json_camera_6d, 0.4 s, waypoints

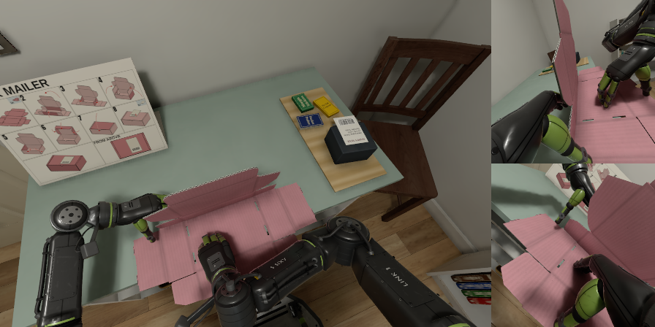R -85 271 598, -1 48 87, -50 -76 41, 96, tips 16 -12 123, 21 106 124, 4 107 126, -13 107 122, -28 104 102. L -213 170 617, 41 59 70, -75 65 -11, 96, tips 15 12 123, 22 -107 124, 4 -106 125, -13 -107 122, -28 -104 102. Base. Camera 1471, 0 -49 -87
{"right": {"position": [-0.085, 0.271, 0.598], "rotation": [-0.865, 0.434, -0.253, -0.502, -0.760, 0.413], "gripper": 0.096, "thumb": [0.016, -0.012, 0.123], "index": [0.021, 0.106, 0.124], "middle": [0.004, 0.107, 0.126], "ring": [-0.013, 0.107, 0.122], "little": [-0.028, 0.104, 0.102]}, "left": {"position": [-0.213, 0.170, 0.617], "rotation": [0.518, 0.483, -0.706, -0.751, 0.651, -0.106], "gripper": 0.096, "thumb": [0.015, 0.012, 0.123], "index": [0.022, -0.107, 0.124], "middle": [0.004, -0.106, 0.125], "ring": [-0.013, -0.107, 0.122], "little": [-0.028, -0.104, 0.102]}, "base": [0.000, 0.000, 0.000]}

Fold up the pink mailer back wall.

{"right": {"position": [-0.084, 0.269, 0.594], "rotation": [-0.862, 0.438, -0.255, -0.506, -0.733, 0.454], "gripper": 0.096, "thumb": [0.015, -0.012, 0.123], "index": [0.021, 0.106, 0.124], "middle": [0.006, 0.108, 0.127], "ring": [-0.013, 0.107, 0.122], "little": [-0.028, 0.104, 0.102]}, "left": {"position": [-0.262, 0.149, 0.596], "rotation": [0.591, 0.394, -0.704, -0.671, 0.724, -0.159], "gripper": 0.096, "thumb": [0.015, 0.012, 0.123], "index": [0.021, -0.109, 0.123], "middle": [0.004, -0.106, 0.125], "ring": [-0.013, -0.107, 0.122], "little": [-0.028, -0.104, 0.102]}, "base": [0.000, 0.000, 0.000]}
